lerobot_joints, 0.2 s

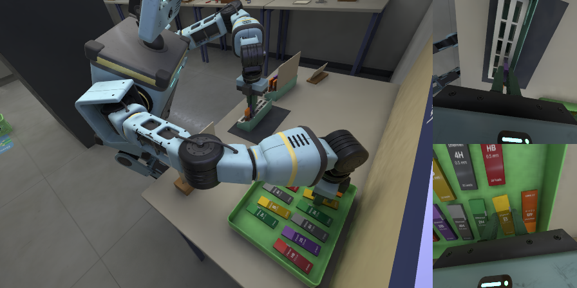R joints 121 37 -97 53 -85 86 -139, 656 -380 19, -1 1 -100, 44 90 0, 30. L joints 137 10 -102 95 106 -80 -40, 464 -17 92, 1 0 -100, 85 -53 1, 8. Torso joints 367. Base. Camera 459 -692 582, -18 67 -72, 98 11 -13
{"right_j1.pos": 121.0, "right_j2.pos": 37.5, "right_j3.pos": -96.8, "right_j4.pos": 52.5, "right_j5.pos": -85.1, "right_j6.pos": 85.8, "right_j7.pos": -138.8, "right_grip.pos": 27, "left_j1.pos": 137.5, "left_j2.pos": 9.9, "left_j3.pos": -101.5, "left_j4.pos": 94.9, "left_j5.pos": 106.2, "left_j6.pos": -80.4, "left_j7.pos": -39.9, "left_grip.pos": 7, "t1.pos": 366.6, "forward.pos": 0.0, "left.pos": 0.0, "turn_left.pos": 0.0}

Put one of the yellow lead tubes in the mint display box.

{"right_j1.pos": 120.9, "right_j2.pos": 37.4, "right_j3.pos": -96.8, "right_j4.pos": 52.5, "right_j5.pos": -85.1, "right_j6.pos": 85.8, "right_j7.pos": -138.8, "right_grip.pos": 23, "left_j1.pos": 137.5, "left_j2.pos": 9.9, "left_j3.pos": -101.6, "left_j4.pos": 94.9, "left_j5.pos": 106.2, "left_j6.pos": -80.4, "left_j7.pos": -39.9, "left_grip.pos": 5, "t1.pos": 366.6, "forward.pos": 0.0, "left.pos": 0.0, "turn_left.pos": 0.0}
